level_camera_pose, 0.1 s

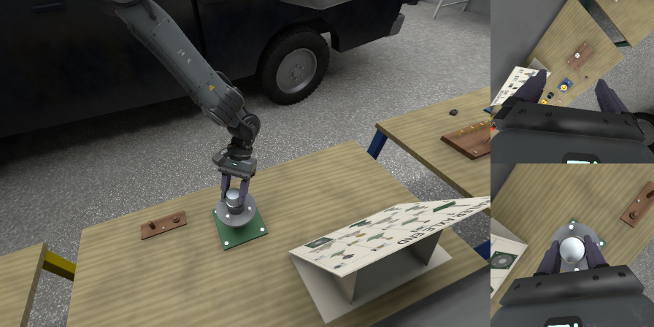R -75 531 358, -21 86 -47, -92 0 40, 45. L 850 61 633, 3 98 -20, -79 14 59, 94. Base. Camera 696, -6 74 67, 100 8 0
R481633340479586453408500540045 L712515408503598480421514559094 B500500500

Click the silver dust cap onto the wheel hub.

R481635340479586453408500540031
